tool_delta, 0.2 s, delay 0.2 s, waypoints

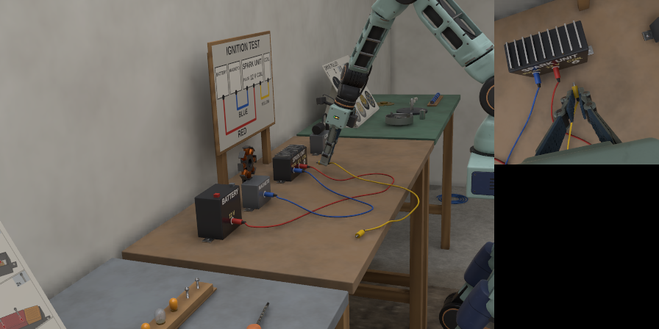R 219 504 1834, -31 94 14, 41 0 91, 11. Base. Camera 1414, -2 27 96, 100 7 0

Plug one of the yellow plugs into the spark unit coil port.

R506504503500500500489 B500500500
